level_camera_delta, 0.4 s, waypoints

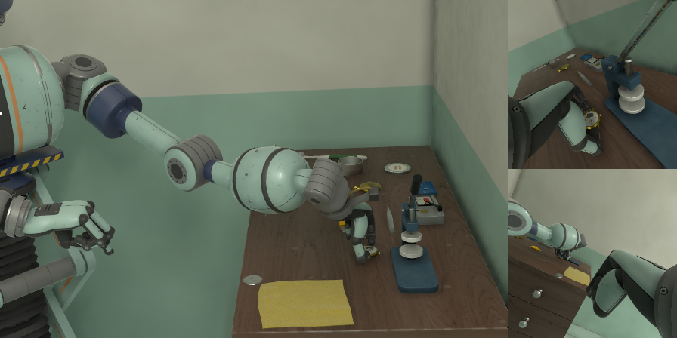R -276 557 1142, 55 83 12, 83 -54 -10, 0, tips 21 44 80, 18 46 124, 6 44 75, -10 40 66. L 179 672 1301, 23 97 -6, -31 1 -95, 27, tips 16 -19 107, 16 -76 108, 6 -45 63, -11 -43 56. Camera 680, -2 35 94, 100 6 0

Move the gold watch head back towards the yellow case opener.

R500499500500499499500t500500500i500501501m500500500r500500500 L500502500500500500486t501492498i501509497m500501501r500500500
